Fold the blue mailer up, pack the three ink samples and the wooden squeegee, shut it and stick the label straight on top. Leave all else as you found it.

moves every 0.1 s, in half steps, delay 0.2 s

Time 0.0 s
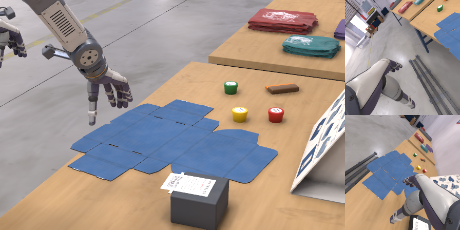C524 R457638572500600500539500592096t515488623i521606624m504606625r487607622l472604602e422531500 L376634662500600500461500408096t515512623i521394624m504394625r487393622l472396602e287613641

hold
B501500498
B504500494
B508500487
B513500480
B518500474
B522501468
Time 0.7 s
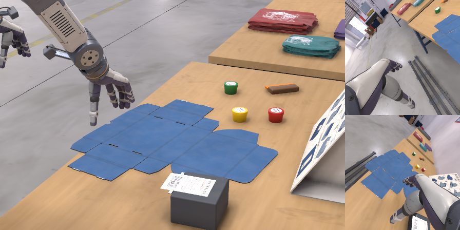C524 R460638569500600500543500590096t515488623i521606624m504606625r487607622l472604602e422531498 L383634662500600500457500410096t515512623i521394624m504394625r487393622l472396602e292613645

B526502462
B531502457
B536504451
B541506445
B544508441
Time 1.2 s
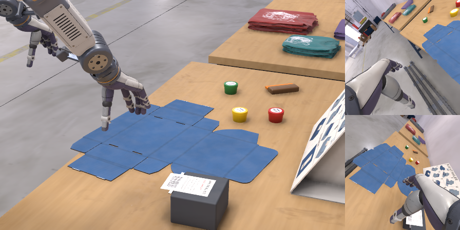C524 R469638560500600500555500584096t515488623i521606624m504606625r487607622l472604602e422531496 L406634664500600500445500416096t515512623i521394624m504394625r487393622l472396602e315613660

B549511436
B553515432
B557519429
B559523426
B561528423
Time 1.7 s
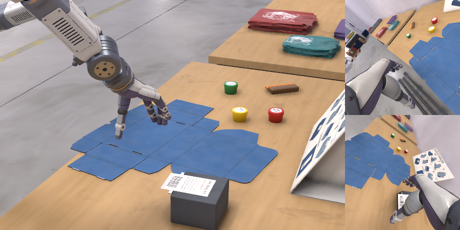C524 R481638547500600500575500566096t515488623i521606624m504606625r487607622l472604602e419531497 L448634664500600500425500434096t515512623i521394624m504394625r487393622l472396602e355613682

B562532420
B562537419
B561542418
B559545418
B556550417
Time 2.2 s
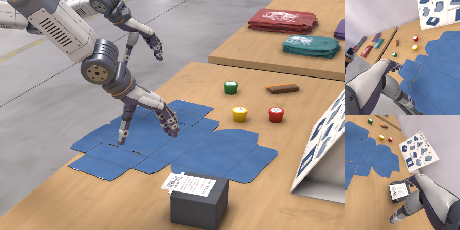C524 R483638539500600500590500544096t515488623i521606624m504606625r487607622l472604602e409531507 L482634660500600500410500456096t515512623i521394624m504394625r487393622l472396602e402613703

B552553417
B549554418
B544556420
B538557421
B534556424
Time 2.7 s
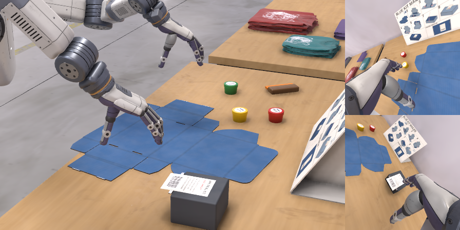C524 R472638535500600500599500514096t515488623i521606624m504606625r487607622l472604602e392531527 L508634651500600500401500486096t515512623i521394624m504394625r487393622l472396602e445613716

B529555427
B523553431
B519549434
B516546437
B511542442
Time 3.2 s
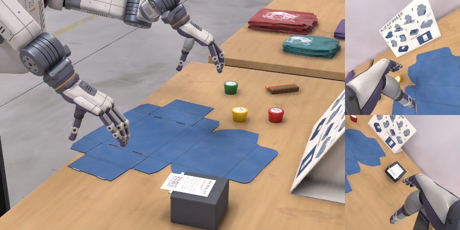C524 R453638538500600500599500487096t515488623i521606624m504606625r487607622l472604602e374531552 L519634640500600500401500513096t515512623i521394624m504394625r487393622l472396602e475613719

B508537448
B507533453
B504529458
B502525464
B502520471
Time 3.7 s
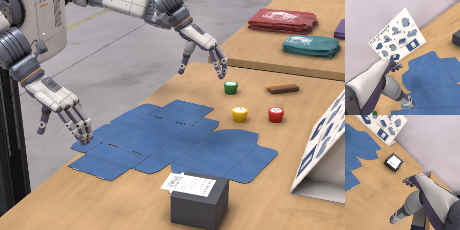C524 R434638542500600500595500469096t515488623i521606624m504606625r487607622l472604602e359531571 L518634630500600500405500531096t515512623i521394624m504394625r487393622l472396602e490613717

B501516477
B500511483
B500507489
hold
hold
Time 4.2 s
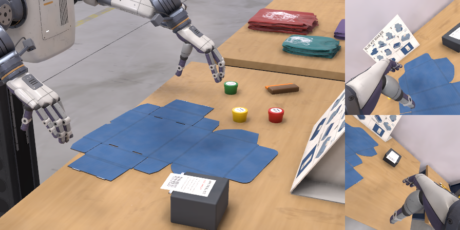C524 R425638545500600500592500461096t515488623i521606624m504606625r487607622l472604602e353531580 L516634626500600500408500539096t515512623i521394624m504394625r487393622l472396602e495613715

hold
hold
R502500498500500498500
R507502495497498492500
R513504492494498489500
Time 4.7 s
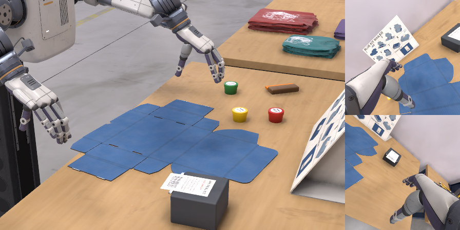C524 R425638545500600500592500461096t515488623i521606624m504606625r487607622l472604602e353531580 L516634626500600500408500539096t515512623i521394624m504394625r487393622l472396602e495613715

R517508488492498485500
R520510485491500481500
R524514483489500479500e459558467
R528516482487500480500e457570463
R528522480483502480500e458580459
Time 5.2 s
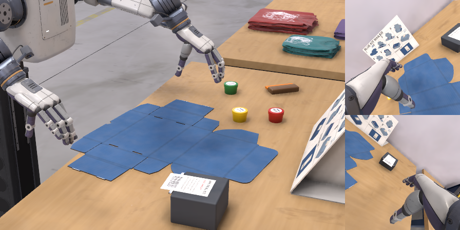C524 R431640542514599493591484463096t515488623i521606624m504606625r487607622l472604602e346540574 L516634626500600500408500539096t515512623i521394624m504394625r487393622l472396602e495613715

R532528482482504482500e462590459
R537534487482506486500e470604456
R541540492485506492500e480610458
R544542500486506498500e491616461
R550544510486504504500e505622463
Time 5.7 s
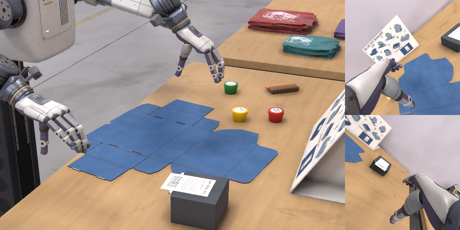C524 R439647537527594479587467463096t515488623i521606624m504606625r487607622l472604602e338563563 L516634626500600500408500539096t515512623i521394624m504394625r487393622l472396602e495613715

R557540521487500510500e518620465
R563538532490496515500e536618469
R565534546492490519500
R566528560495484523500
R568518570497478525500e573594486
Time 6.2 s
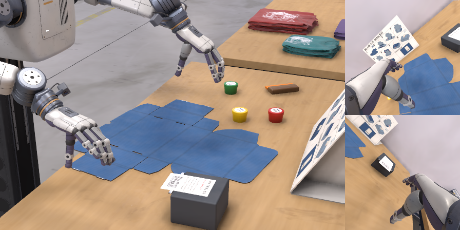C524 R455658545517594471591474468096t515488623i521606624m504606625r487607622l472604602e344593555 L516634626500600500408500539096t515512623i521394624m504394625r487393622l472396602e495613715

R565510578497472527500e579576489
R560502585497466525500
R552498588497464525500
R545492583499462522500
R536488576498464518500
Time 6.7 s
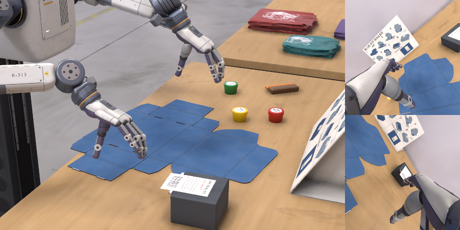C524 R468660563504596472599493491096t515488623i521606624m504606625r487607622l472604602e363613553 L516634626500600500408500539096t515512623i521394624m504394625r487393622l472396602e496613715

R529488567498466516500
R521488554498472512500
R515488538497480508500e535516505
R509492523499488504500
R504498512500494502500
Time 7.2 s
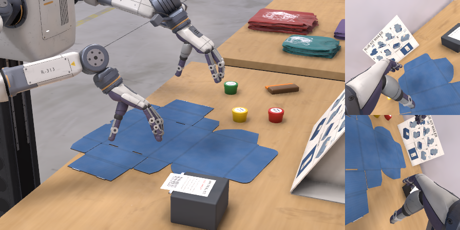C524 R475657579500595470598506517096t515488623i521606624m504606625r487607622l472604602e377618554 L516634626500600500408500539096t515512623i521394624m504394625r487393622l472396602e495613715

hold
hold
R511516507t500502501i500498501m500498500r500498500l500498501 L496506515502506498500t500498501i500502501m500502500r500502500l500502501
R522534515t500512501i500488501m500488500r500488500l500491505 L488516534502514498500t500489501i500512501m500512500r500512500l500509505
R540562531t500511501m500488500r500488500l500492504 L480530565503528496500t500489501m500512500r500512500l500508504
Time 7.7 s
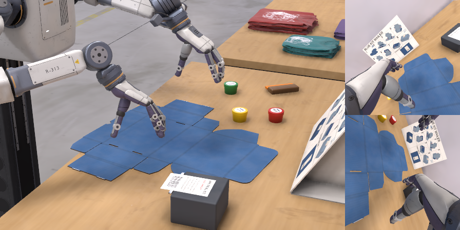C524 R476658580500595470598507520096t515488623i521605624m504606625r487606622l472604603e379619555 L516634626501600500408500540096t515512623i521395624m504394625r487394622l472396603e496613715

R554576539t500513500i500488500m500488500r500489500l500493503 L474542590507538493500t500487500i500512500m500512500r500512500l501507503
R547572538t500511500i500489500m500488500r500488500l501489503 L468550607509546493500t500488500i500511500m500512500r500512500l501511503
R534550526t500513500i500488500m500488500r500488500l500487502 L463552614509550493500t500488500i500512500m500512500r500512500l500513502
R516524512t500514500i500489500m500488500r500488500l500489500 L461552616509550493500t500486500i500511500m500512500r500512500l499511500e486516649
R504508503t500502500i500501500m500499500r500494500l499497499 L459552616509550491500t500498500i500499500m500501500r500506500l499503499
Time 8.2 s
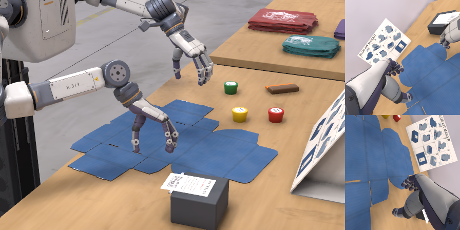C524 R487673588499595470598507520062t515508624i521585626m504586625r488586622l473585610e389630561 L509645648507600505426502568062t515492624i521415626m504414625r488414622l473415610e497621742

Rt500510499i500496499m500498499r500495500l499499499 L461554618509550493500t500490499i500504499m500502499r500505500l500501499
Rt500502500i500495500m500495500r500496500l500498500 L463554618509550493500t500498500i500505500m500505500r500504500l500502500
R500500500t500503500i500495500m500495500r500496500 L463554618509550493500t500496500i500505500m500505500
Rt500501500i500497500m500495500 L463554616509550493500i500503500m500505500r500502500
Rt501511499i500495500m500498500 L463554616509550491500t500489499i500505500m500502500
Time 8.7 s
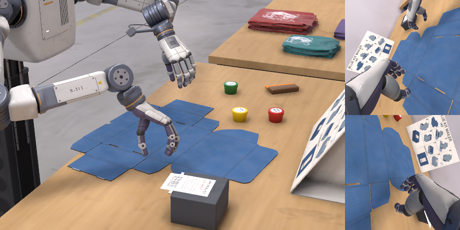C524 R487674589499596470598507520045t515517624i521577625m504577625r488576622l473578609e390631561 L499659681519598507466500594044t515482624i521423625m504423625r488424622l472422609e486620780

Rt502522495i500489498m500496499 L463552618509550491500t501478495i500511498m500505499
Rt500504500i500497500m500498500 L465550614507548493500t500496500i500503500m500502500
Rt499491501i500504500m500500501 L467546603507544493500t500509501i500496500m500499500
Rm500501501 L476536578505534495500m500498501
Rm500501500 L485524550503524496500
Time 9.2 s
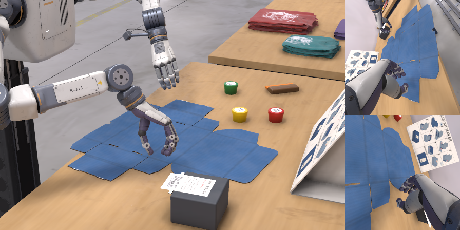C524 R487674589500595470598507520035t515524624i521573625m504575626r488576622l473578609e390631561 L490672709529596503506495600035t515477624i521427625m504426625r488424622l472422609e465606807

L495512525
L499504508502504500500
hold
hold
hold
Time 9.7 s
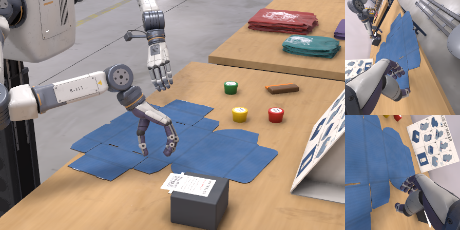C524 R487674589499595470598507520041t515519624i521575625m504575625r488576622l473578609e390631561 L488674713530595502514493599041t515481624i521425625m504425626r488424622l472422609e461602811

R501518504500498500500 L500518500
R503538508 L500538498
R503550510498496500500 L500550498
R505548509 L501548496
R503544508500498500500 L499542496
